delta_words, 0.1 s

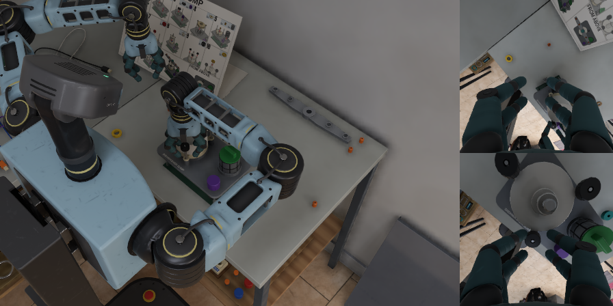R -118 1062 797, 0 100 0, 100 0 4, 28, tips 20 -21 131, 19 23 131, -19 22 131, -19 -22 131. L -233 971 991, 0 100 0, 97 0 23, 30, tips 18 23 131, 19 -23 131, -19 -23 131, -19 23 131. Base. Camera 1230, 0 81 59, 100 0 0

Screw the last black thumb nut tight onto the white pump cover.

R up 1 near 9 ccw 11 close 2t500502499i500498500m500501500r500499500 L left 2 up 1 near 1 tipaway 0 close 1t500500500i500501499m500500500r500500500 B500500500
